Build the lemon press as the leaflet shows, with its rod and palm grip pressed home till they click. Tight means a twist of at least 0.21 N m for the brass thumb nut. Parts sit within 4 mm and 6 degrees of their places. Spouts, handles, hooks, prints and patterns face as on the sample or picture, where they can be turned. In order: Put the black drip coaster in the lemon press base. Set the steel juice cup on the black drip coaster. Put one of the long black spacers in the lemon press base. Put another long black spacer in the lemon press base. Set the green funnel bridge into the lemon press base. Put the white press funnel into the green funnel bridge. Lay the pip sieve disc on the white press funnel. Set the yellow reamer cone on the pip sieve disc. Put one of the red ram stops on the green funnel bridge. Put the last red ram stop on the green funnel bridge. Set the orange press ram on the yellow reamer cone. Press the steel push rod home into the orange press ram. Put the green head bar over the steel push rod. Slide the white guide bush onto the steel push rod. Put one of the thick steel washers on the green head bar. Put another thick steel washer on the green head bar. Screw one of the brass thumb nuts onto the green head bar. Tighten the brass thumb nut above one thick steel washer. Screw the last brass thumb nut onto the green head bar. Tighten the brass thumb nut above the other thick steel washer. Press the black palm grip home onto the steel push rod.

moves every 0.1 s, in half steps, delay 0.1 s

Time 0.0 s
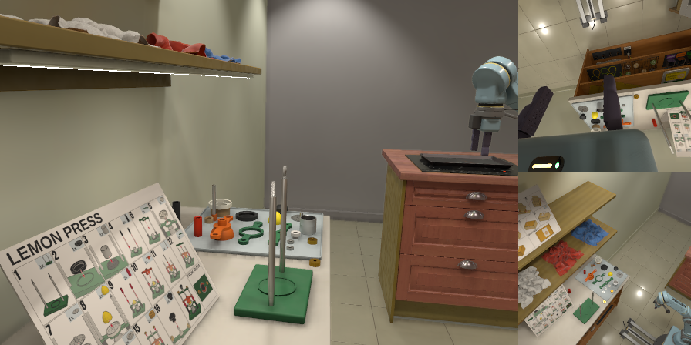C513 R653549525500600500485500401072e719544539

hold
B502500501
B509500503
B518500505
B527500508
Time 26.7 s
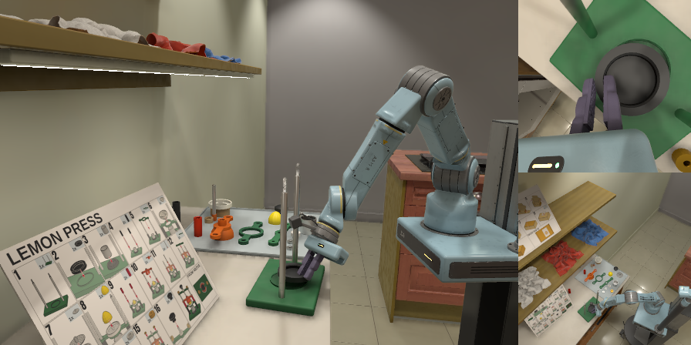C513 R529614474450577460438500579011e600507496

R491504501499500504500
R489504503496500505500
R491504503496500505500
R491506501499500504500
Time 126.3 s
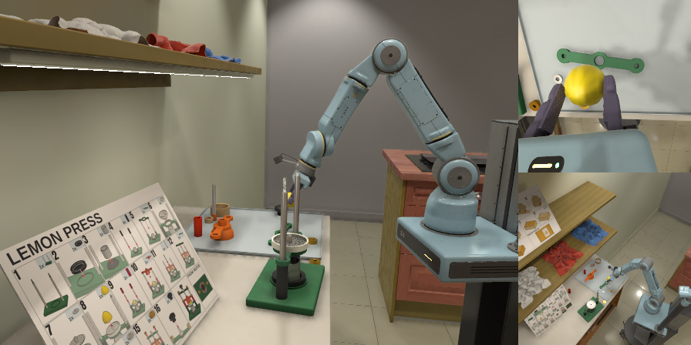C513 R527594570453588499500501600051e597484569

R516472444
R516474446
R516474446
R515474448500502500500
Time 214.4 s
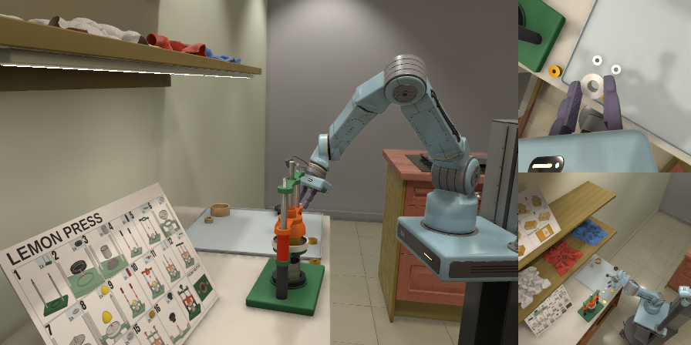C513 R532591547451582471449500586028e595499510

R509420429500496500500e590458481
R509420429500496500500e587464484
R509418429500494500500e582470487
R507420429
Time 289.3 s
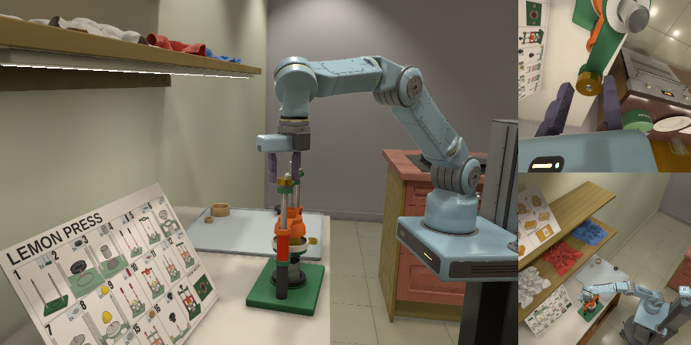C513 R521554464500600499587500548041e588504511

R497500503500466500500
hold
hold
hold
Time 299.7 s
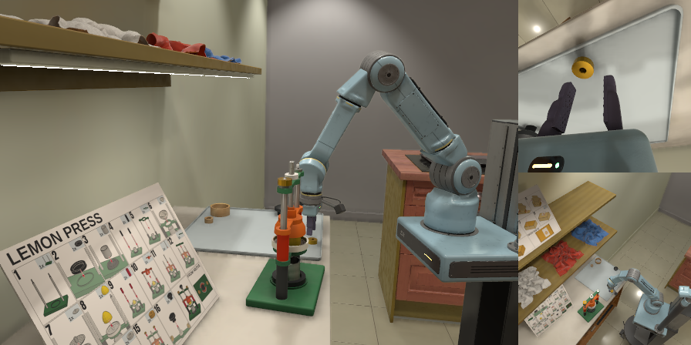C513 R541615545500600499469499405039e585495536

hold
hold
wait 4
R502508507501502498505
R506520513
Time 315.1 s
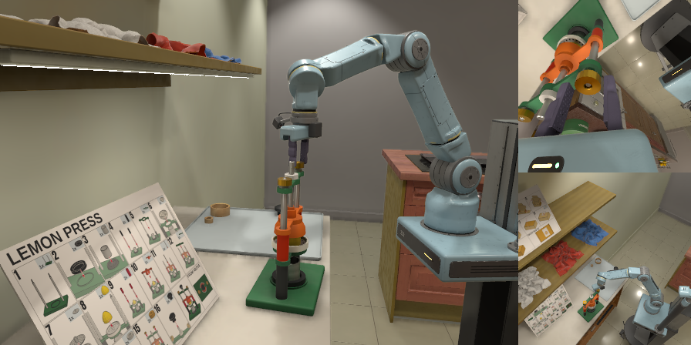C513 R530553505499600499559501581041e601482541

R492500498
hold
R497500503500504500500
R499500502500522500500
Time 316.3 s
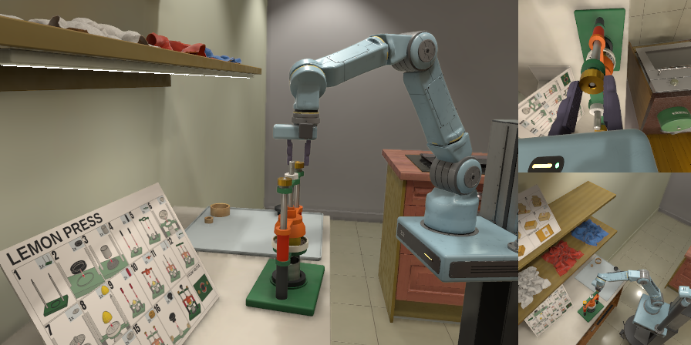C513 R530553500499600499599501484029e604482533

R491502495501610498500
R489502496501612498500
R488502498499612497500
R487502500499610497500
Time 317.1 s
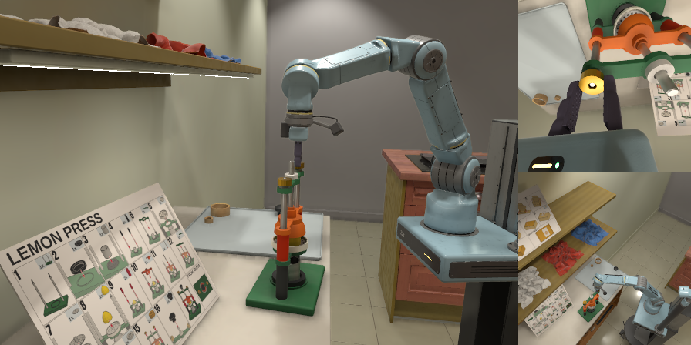C513 R526553498499600500478499403029e604487521

R490502511500610500500
R491502514498612499500
R493502515498612499500
R495502515500610500500e504516468
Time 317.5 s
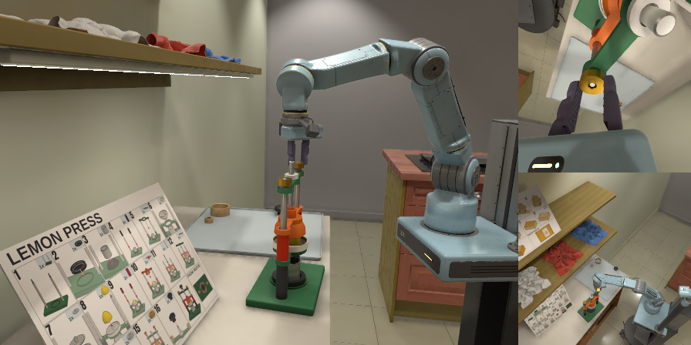C513 R524553500499600500412499452029e604490515

R497502516500610500500e506518464
R501502515500610500500
R503502516501608498500
R506502515499612497500
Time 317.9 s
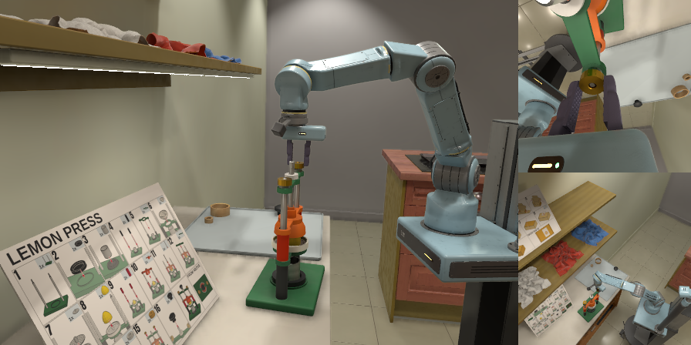C513 R524553503499600500405499532029e605493508

R506502513500610500500
R508502509500612500500
R510502508500612500500
R509502505500610500500e508538450
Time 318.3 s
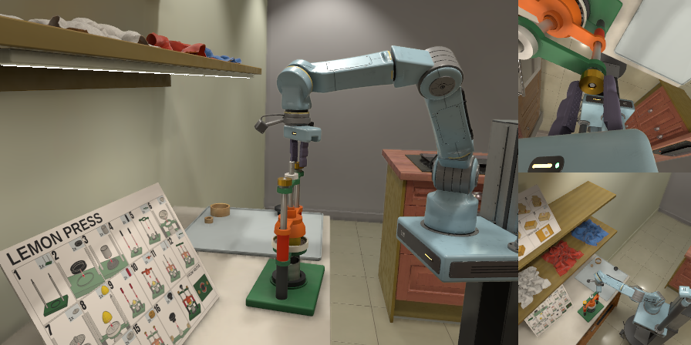C513 R526553505500600500460500592029e607497500

R510502503501610498500
R506502500500594500500
R504502501500568500500e500536466
R499502502500540500500
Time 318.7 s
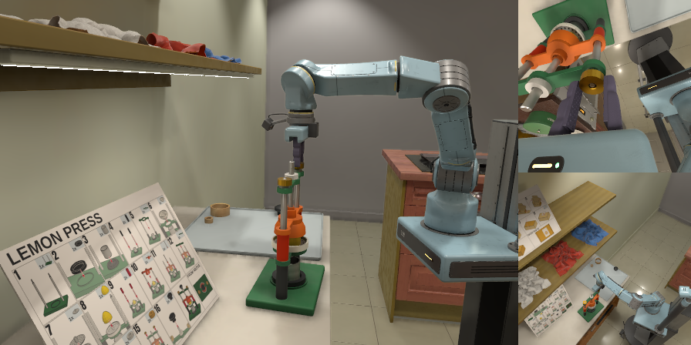C513 R529553504500600500535500594029e609505491

hold
hold
R500502506501502503512
R502502507501500503500
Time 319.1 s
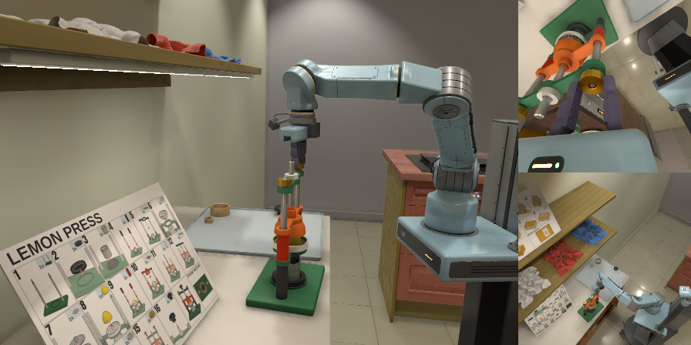C513 R529553504500600499550500586029e609508488

R500502506500482500500
R495500503500458500500
R488498504500428500500
R484498503500404500500
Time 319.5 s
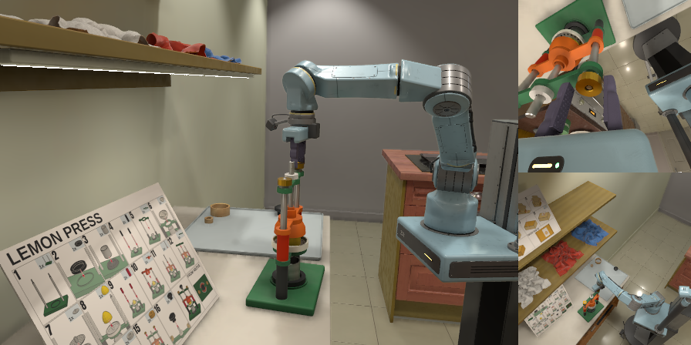C513 R529553506500600500536500593041e609506490

R483498501499394502500
R482500496499392502500
R484500491501392503500
R485500489502392501500e487482534
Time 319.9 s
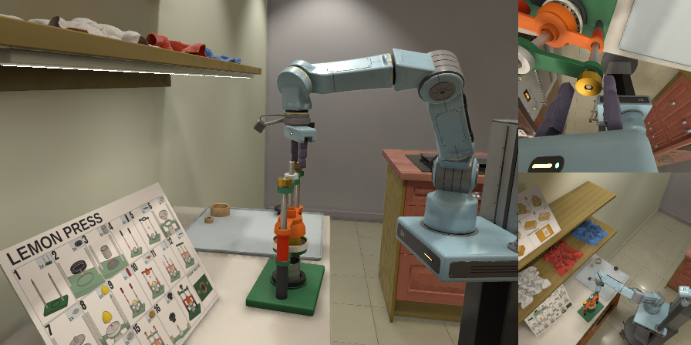C513 R525553506500600500460500592041e607498500

R488498486500392500500e487486532
R490500484500390500500
R495500484500392500500
R499498483500394500500
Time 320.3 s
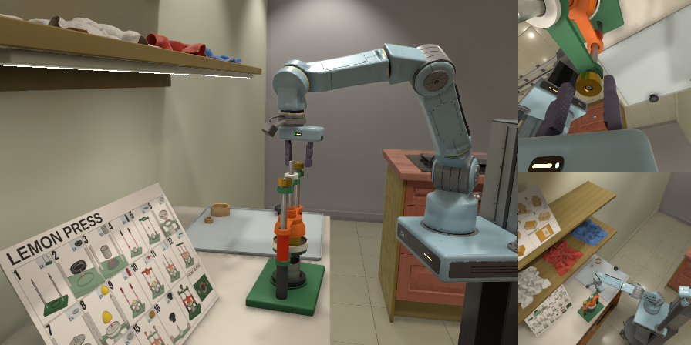C513 R522553503499600500405499532041e604494507

R502498482500392500500
R506500483499392502500
R509502484499390502500
R513500485502392501500
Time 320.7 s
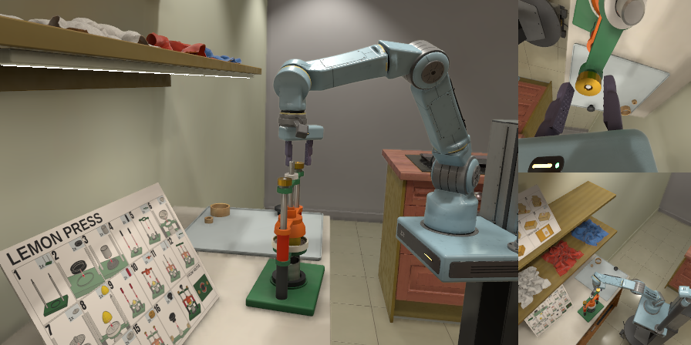C513 R523553499499600500412499452041e603491514

R514500490502394501500
R517500493500392500500
R518500497500392500500e508484521
R520500498500392500500
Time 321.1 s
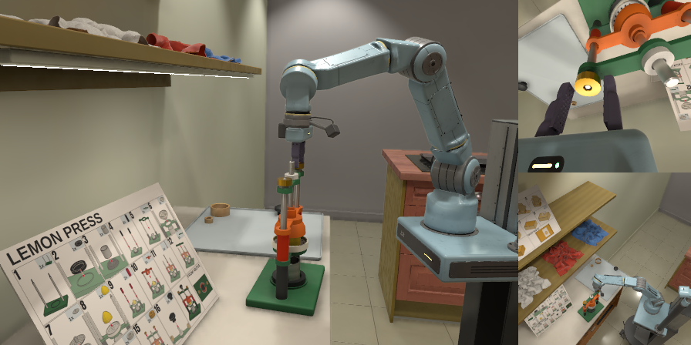C513 R526553496499600500476499403041e603487520

R518500502502392501500
R516498508502392501500
R515500511499392502500
R513500513500392500500
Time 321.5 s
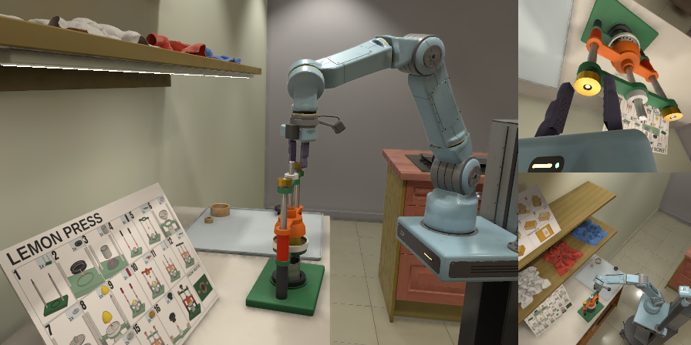C513 R530553497499600500556500417041e604484526

R510500516500394500500
R505500516500396500500
R503498518499398502500
R500500519499398502500
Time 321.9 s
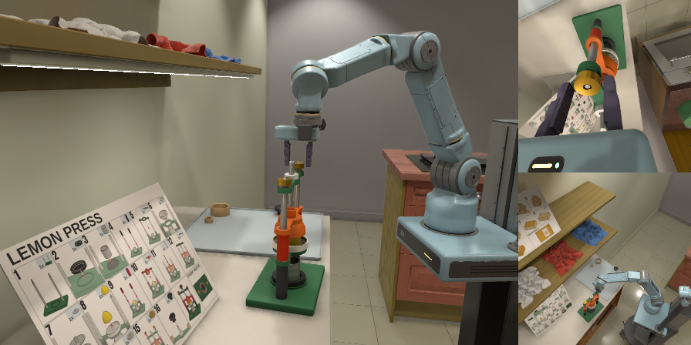C513 R532553500500600499597500475041e604482533

R496502518500398500500
R491500514502400501500
R490500511502416501500e492504510
R493500508500434500500
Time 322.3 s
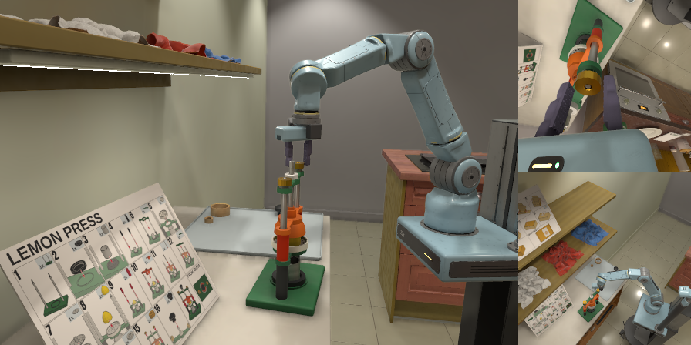C513 R531553504499600500582501558041e602481539

R496500505500460500500
hold
R501500498500498500500
hold
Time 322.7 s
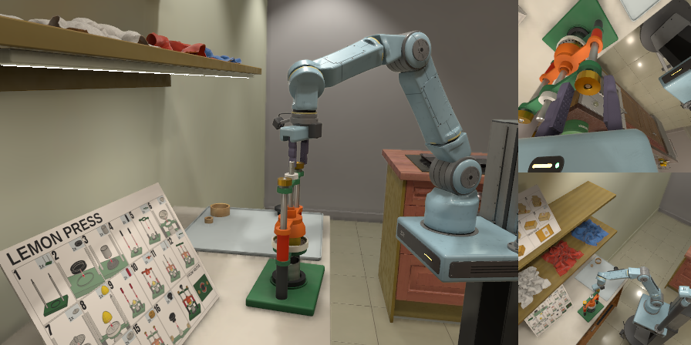C513 R530553505499600500559500581041e601482540

R500500500500500500484
R496500499
R492500498
R492500498
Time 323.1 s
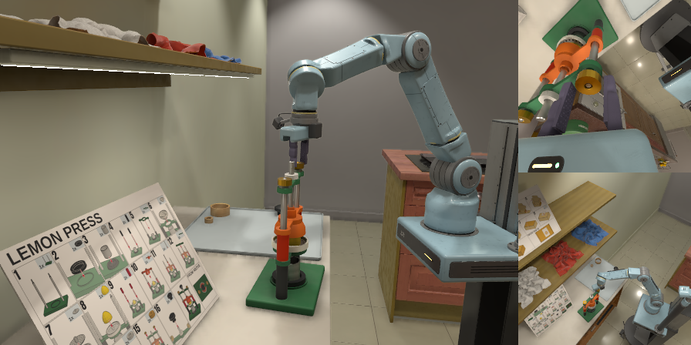C513 R530553505499600500558500581033e601482540

hold
R500500500500514500500
R501500498500534500493
R503500497500560500504
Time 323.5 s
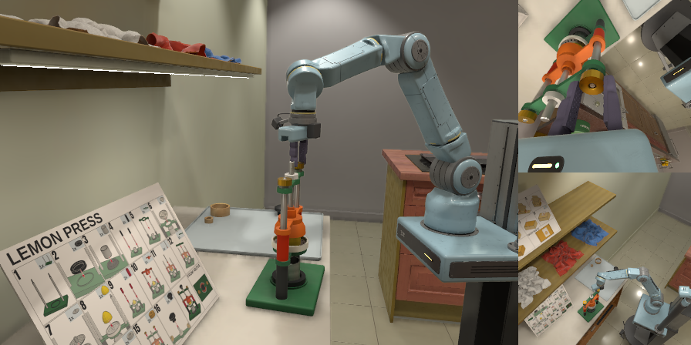C513 R529553504500600500562500579029e601482539

R504502493500586500500
R503502490500600500500
R501502490498606499500
R499502489498604499500
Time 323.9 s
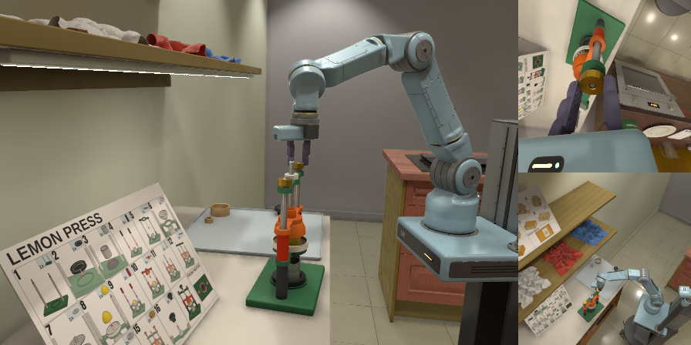C513 R530553502499600500595501531029e603482536

R497502491501602498500
R493502489501604498500
R490502491501608498500
R490502492498608499500e502510467
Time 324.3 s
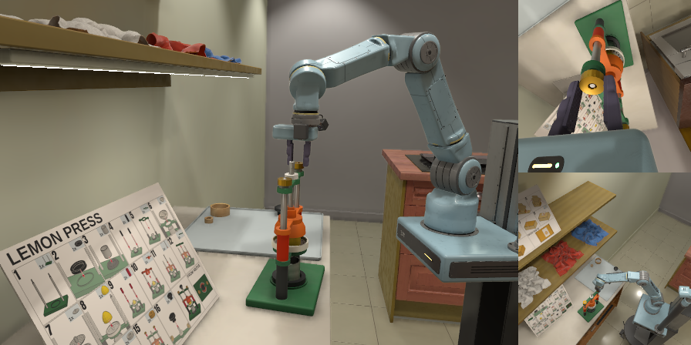C513 R530553499499600500589501454029e604483531

R487502494498608499500e501510465
R486502498499610497500
R485502499499610497500
R485502501500610500500
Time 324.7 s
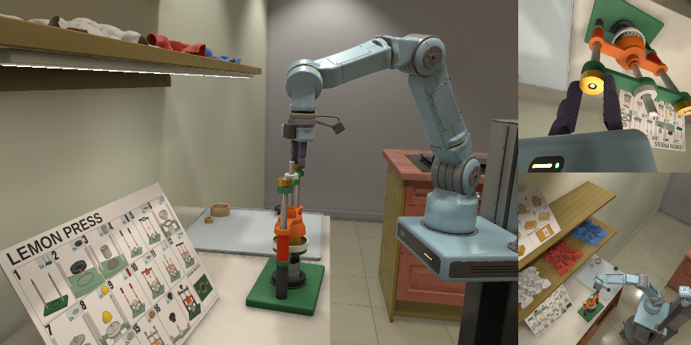C513 R528553498499600500526500404029e604485524

R485502506500608500500
R485502508498610499500
R486502510498608499500
R490502511500608500500e502516469
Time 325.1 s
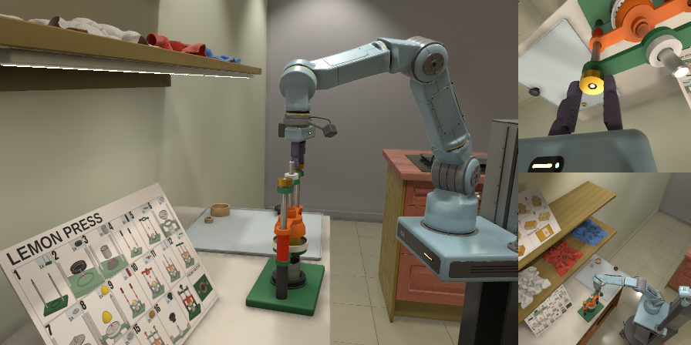C513 R525553498499600500446499416029e604488518

R491502514500610500500e504518468
R493502515500608500500e504516470
R497502516500610500500e504516468
R499502515498608499500e506516468
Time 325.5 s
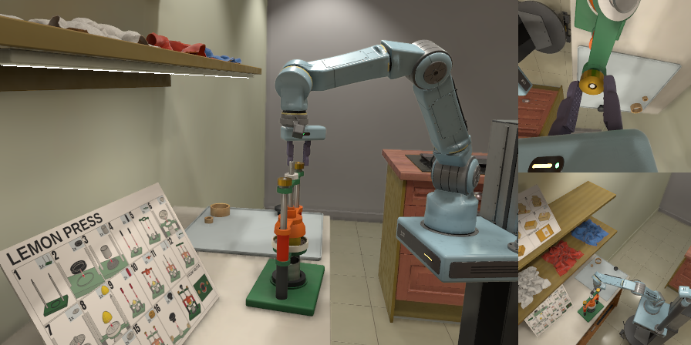C513 R523553501499600500401499484029e604491511

R502502513498608499500
R504502514501608498500
R506502513501610498500
R508502509500608500500
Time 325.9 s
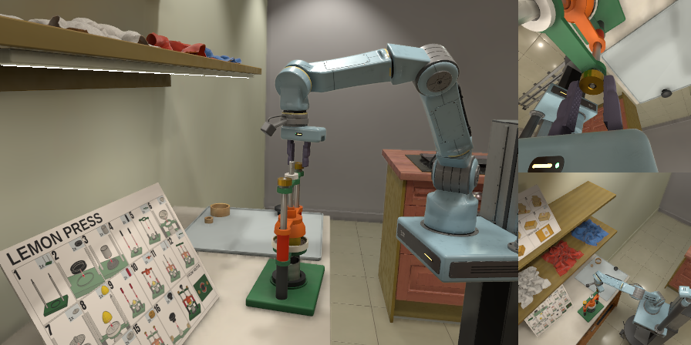C513 R524553504499600500422499562029e606495504

R508502507500610500500
R509504505498610499500
R510504501498608499500
R508502501500594500500
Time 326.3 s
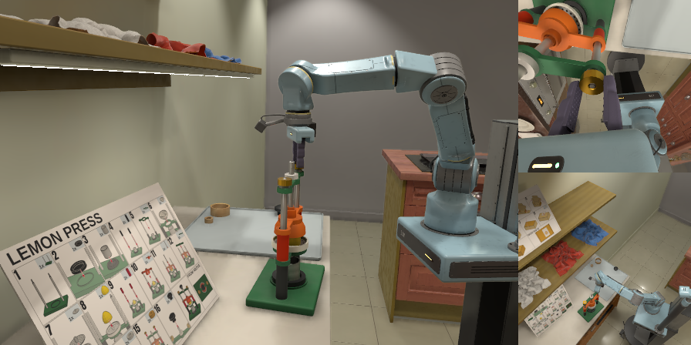C513 R527553505500600500493500600029e608501495

R504502501500558500500
R500502500500530500500
R497502501502518501500
R497502501502516501500
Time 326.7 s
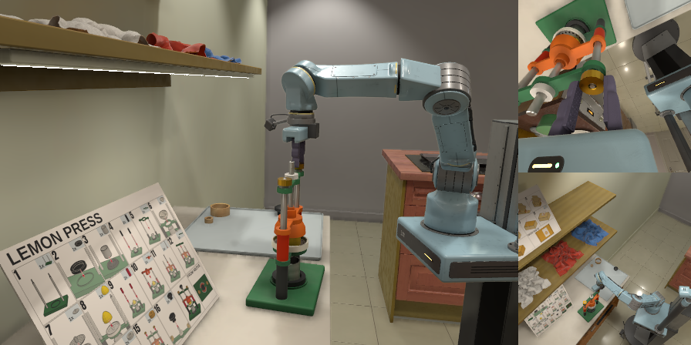C513 R529553504500600499540501592029e609506490

R497502501500516500500
R497502501500514500500
hold
hold
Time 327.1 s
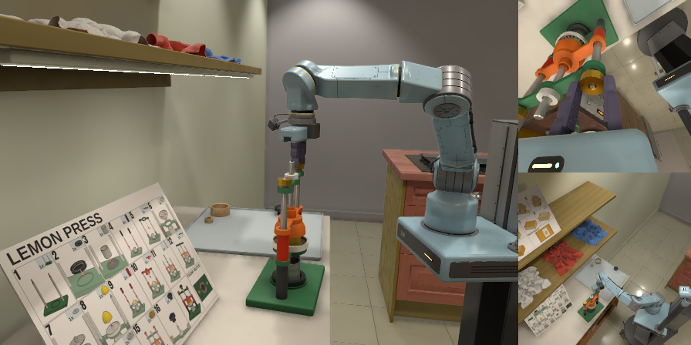C513 R529553504500600499551501586029e609508488

R500502506500500500512
R502502507500496500500
R500502506500480500500
R497500503502456501500
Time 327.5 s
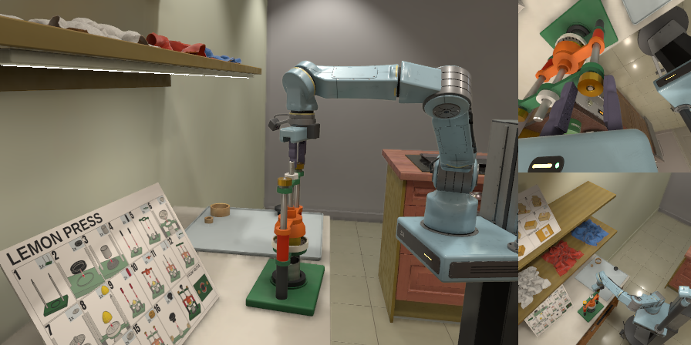C513 R529554505500600499551501586041e609507488

R488500504502426501500
R484500503499404502500e490468537
R483498501499394502500
R483500494500394500500
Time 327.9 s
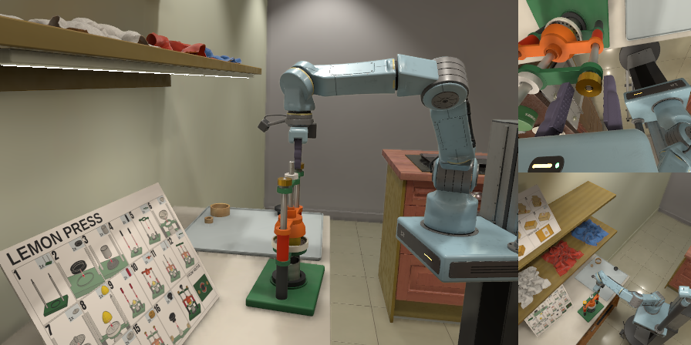C513 R527554506500600500500500600041e608502494

R484500492500392500500
R484500491500392500500
R488498486499392502500
R491498482499390502500
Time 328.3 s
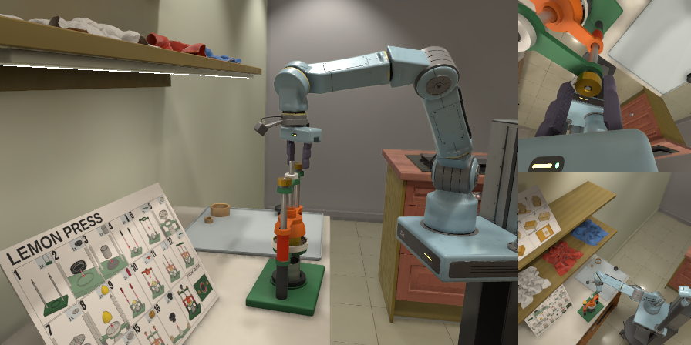C513 R523554505500600500427500568041e605496504

R495498482502392501500
R499500483502394501500
R502502482500392500500
R506500483500392500500
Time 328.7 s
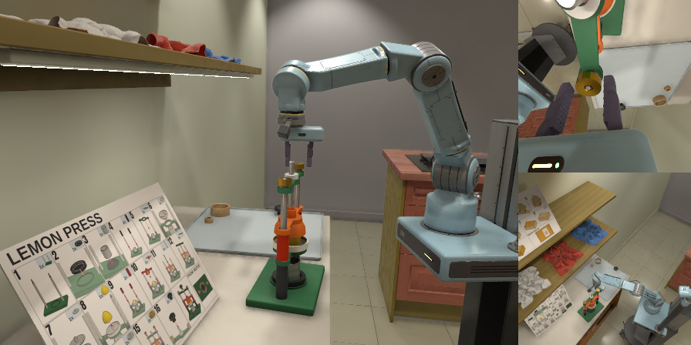C513 R522554501499600500400499491041e603492511

R509500484500392500500e502488520
R513500487500394500500
R516500490499392502500
R517500493499390502500
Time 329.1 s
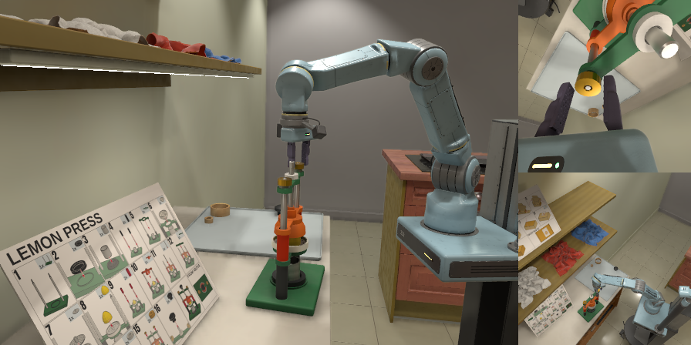C513 R524554497499600500439499421041e603489516

R518498495502392501500
R517500499502394501500
R518500504500390500500
R518500508500392500500
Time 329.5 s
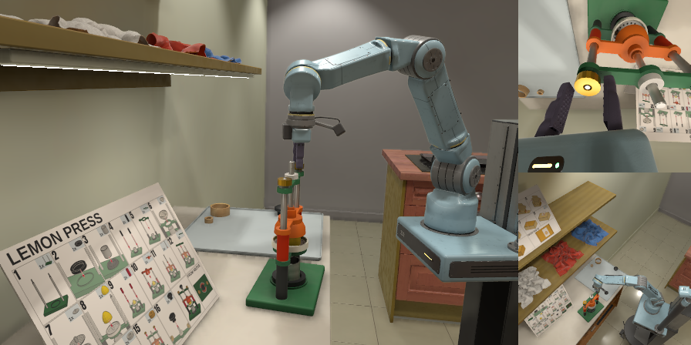C513 R528554496499600500518500402041e604486523

R515500511501392503500
R513500513499392502500
R508500515500396500500
R505500516502398501500e499494521
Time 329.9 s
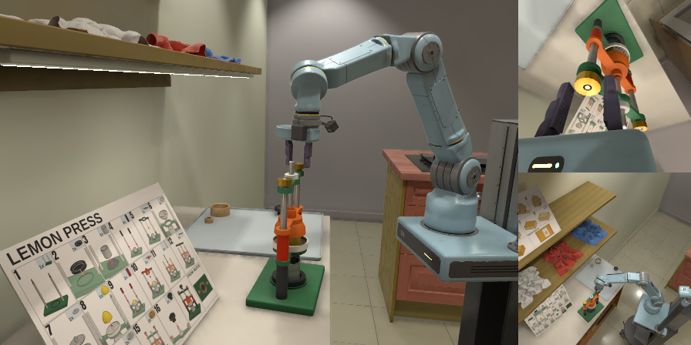C513 R531554498499600499585500447041e604483530

R503500518500398500500e499494521
R501500517500398500500
R494500517500398500500
R492500516499398502500
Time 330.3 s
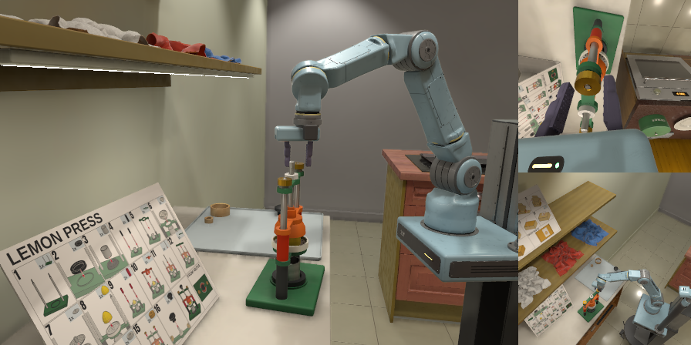C513 R532554502500600500597500522041e604481535

R492500512499414502500
R493500508500438500500
R494500504500462500500
R497500501500484500500
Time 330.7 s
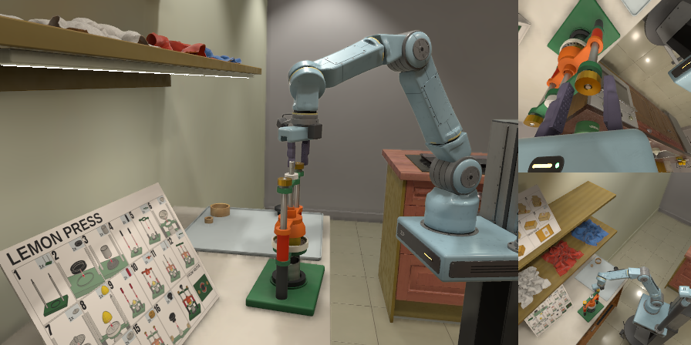C513 R530554505500600500564501577041e601482540

hold
hold
R500500500500500500484
R496500499
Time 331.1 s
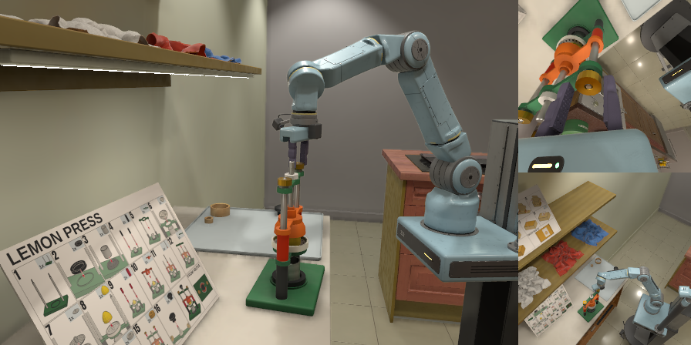C513 R530554505500600500558501581041e601482540

R493500496
R495500496
R498500499500504500500
R501500498500522500500
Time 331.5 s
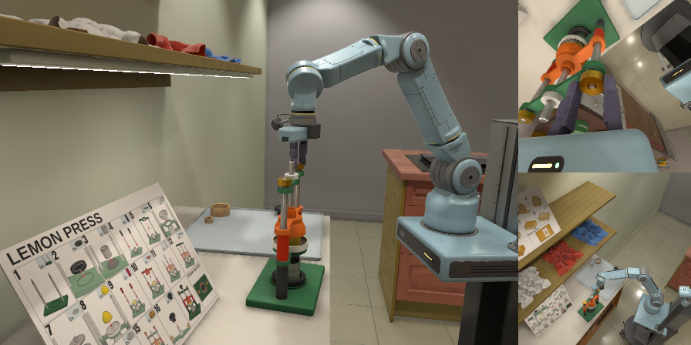C513 R529554504500600499558501581029e600482540

R503500497500544500493
R504500493500572500504
R505500491500594500500
R502500488500602500500
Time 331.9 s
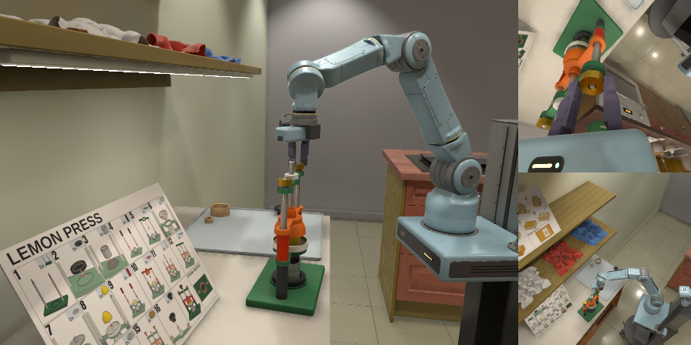C513 R530554503499600499581501558029e601482538

R500500487501602498500
R497500489499604497500
R496500488498604499500e508506469
R493500489500606500500
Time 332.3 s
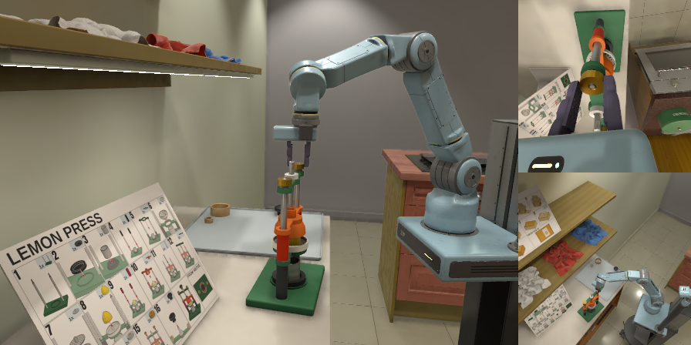C513 R531554501499600499599501484029e603482533

R490500491501608498500
R488502492500608500500
R487502494500610500500
R484502497498608499500
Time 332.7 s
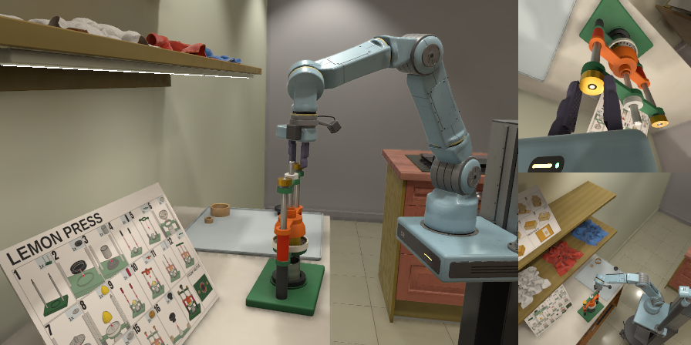C513 R529554498499600500556500417029e604484526

R485502499498608499500
R484502503498608499500
R485502506499608497500e498516468
R487502508498608499500
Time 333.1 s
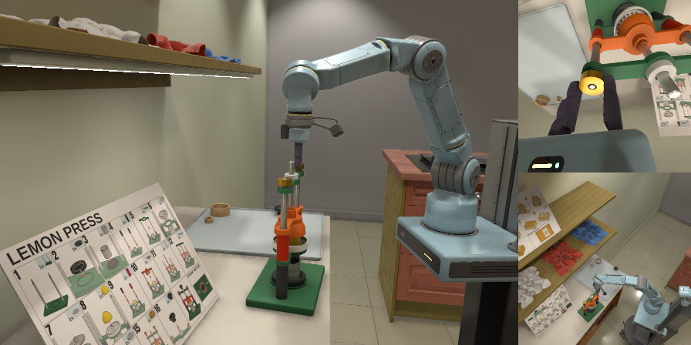C513 R526554498499600500476499403029e604487521

R488502511500610500500
R490502511500608500500
R491502514500608500500
R495502515501610498500
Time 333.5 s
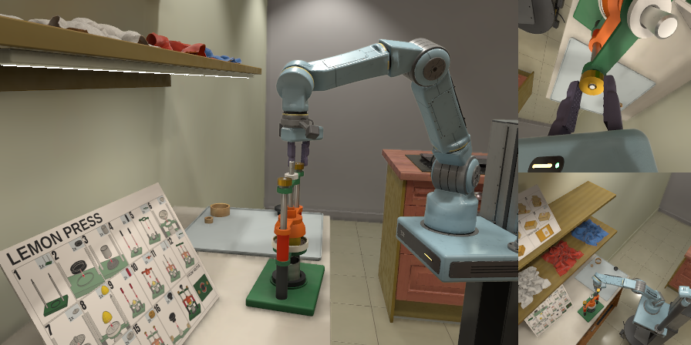C513 R524554500499600500412499452029e604490514

R498502514499608497500
R499502515498608499500e507518465
R502502513500608500500
R504502512501608498500
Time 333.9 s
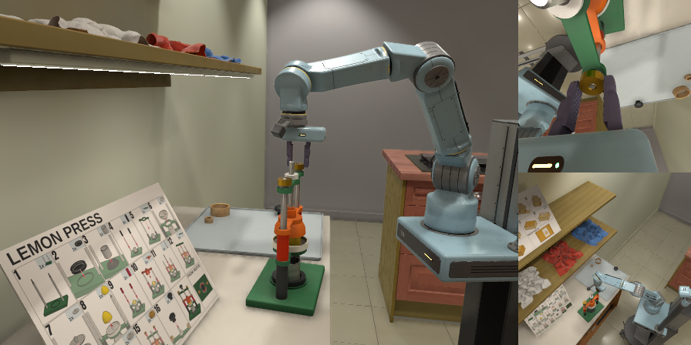C513 R524554502499600500406499533029e605493507

R507502511500608500500
R510502509500610500500
R511502506500608500500
R508502502500586500500
